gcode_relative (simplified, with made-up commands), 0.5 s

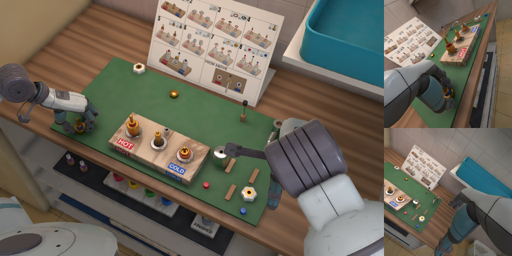R 627 -79 364, 0 0 -100, 90 44 0, 119, tips 21 -14 152, 30 130 154, 6 130 155. L 458 537 30, 1 0 -100, -93 36 -1, 26, tips 21 -33 153, 34 -80 155, 8 -81 154. Base. Camera 237 -276 1043, 38 46 -80, 76 -65 -1

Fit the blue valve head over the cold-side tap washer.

T2 G91 G1 X-0.7 Y-0.9 Z55.5 A-0.1 B0.0 C5.1 S11.9
T2 M100 (thumb) -0.1 -0.5 -1.1
